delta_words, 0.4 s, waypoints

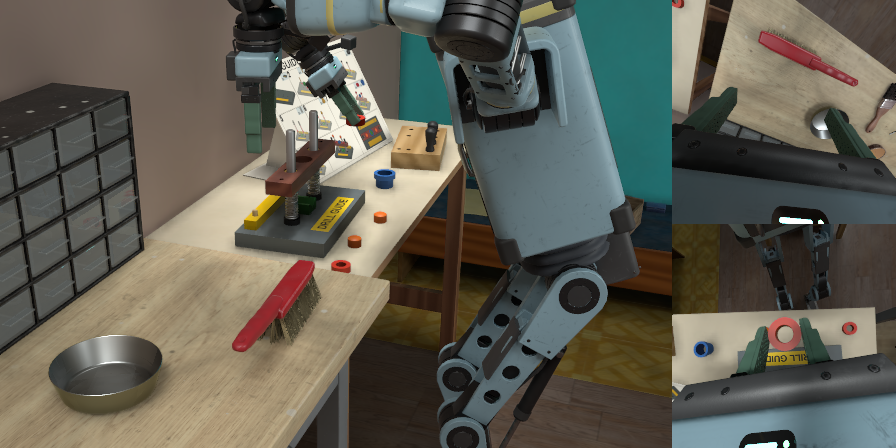R 40 514 1737, 57 81 -11, -18 0 -98, 39. L -107 382 1212, 0 100 0, -10 0 -100, 110. Base. Camera 786, 0 40 92, 100 0 0

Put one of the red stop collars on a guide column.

R left 113 up 10 near 8 cw 21 close 3 L right 0 B500500500
